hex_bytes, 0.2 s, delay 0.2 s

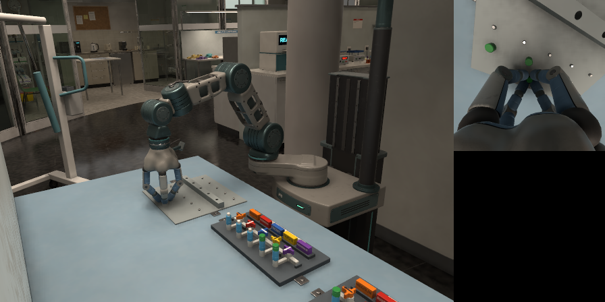R -205 480 999, 0 100 0, 22 0 -98, 12, tips 0 -15 158, 15 0 158, 0 16 158, -15 0 158. Base. Camera 502, -1 32 95, 100 3 0

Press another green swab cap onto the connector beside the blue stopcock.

800800800800800800FFF80082E7E07AA8007BC8007AA7B884D8007C7800800800
